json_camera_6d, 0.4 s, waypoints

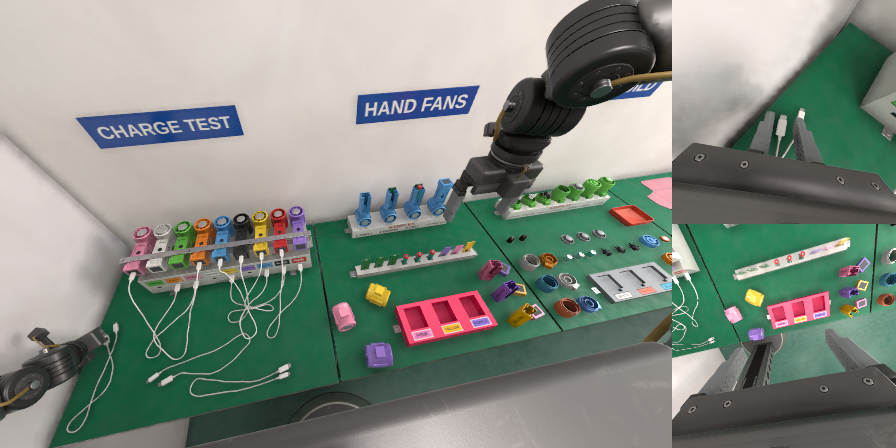R 287 -26 498, 0 65 76, 98 -14 12, 110. L -735 343 734, -44 8 89, 76 -49 42, 27. Base. Camera 839, 0 -65 -76
{"right": {"position": [0.287, -0.026, 0.498], "rotation": [-0.179, -0.746, 0.642, 0.984, -0.135, 0.117], "gripper": 0.110}, "left": {"position": [-0.735, 0.343, 0.734], "rotation": [-0.470, -0.869, -0.153, 0.764, -0.488, 0.422], "gripper": 0.027}, "base": [0.000, 0.000, 0.000]}

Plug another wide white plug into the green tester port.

{"right": {"position": [0.287, -0.026, 0.498], "rotation": [-0.179, -0.746, 0.642, 0.984, -0.135, 0.117], "gripper": 0.110}, "left": {"position": [-0.734, 0.367, 0.768], "rotation": [-0.470, -0.869, -0.152, 0.765, -0.487, 0.422], "gripper": 0.027}, "base": [0.000, 0.000, 0.000]}
